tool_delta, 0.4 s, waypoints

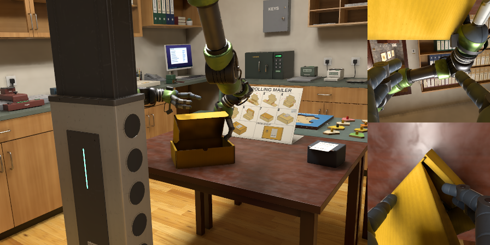R 144 401 1531, -19 98 -2, 84 15 -52, 75, tips 0 -57 145, 12 27 144, -12 43 146. L 32 233 1487, 88 16 -44, 46 -14 88, 80, tips 0 49 146, 12 -48 147, -12 -48 147. Base. Camera 501, -1 21 98, 100 4 0

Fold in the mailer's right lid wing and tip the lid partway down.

R496496528483513493519t500510501i500537500m500515500 L500501500500500500500t500501500i500500500m500500500 B500500500
